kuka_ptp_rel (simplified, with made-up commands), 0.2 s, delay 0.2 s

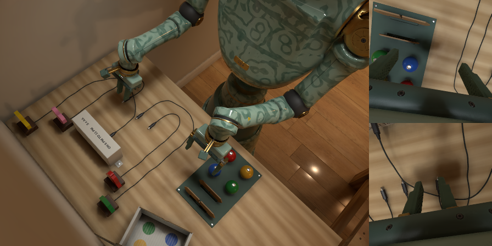R joints 7 7 -1 96 39 -104 35, 434 -272 86, 27 0 -96, -1 -100 0, 28. L joints 11 -4 -20 103 37 -122 61, 423 116 146, 26 0 -96, 0 -100 0, 110. Torso joints 483. Base. Camera 771 270 1126, -36 -26 -90, -71 70 8

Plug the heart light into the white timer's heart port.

R: PTP_REL {A1 -0.26, A2 0.09, A3 0.05, A4 0.12, A5 0.01, A6 0.20, A7 -0.11}
L: PTP_REL {A1 -0.05, A2 -0.02, A3 -0.03, A4 0.08, A5 -0.03, A6 -0.04, A7 0.03}
